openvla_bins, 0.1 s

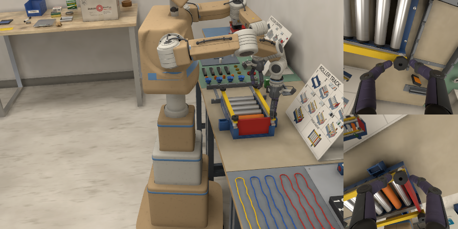R 470 -6 1704, 5 86 50, -41 48 -78, 39, tips 0 -28 146, 0 28 147. L 451 -160 1969, 5 86 50, -34 -46 82, 38, tips 0 28 146, 0 -27 147. Base. Camera 995, -5 -86 -50

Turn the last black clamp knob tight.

128 128 128 126 91 107 75 128 130 128 128 126 128 128 128 128 126 90 106 74 128 127 128 128 129 128 128 128 128
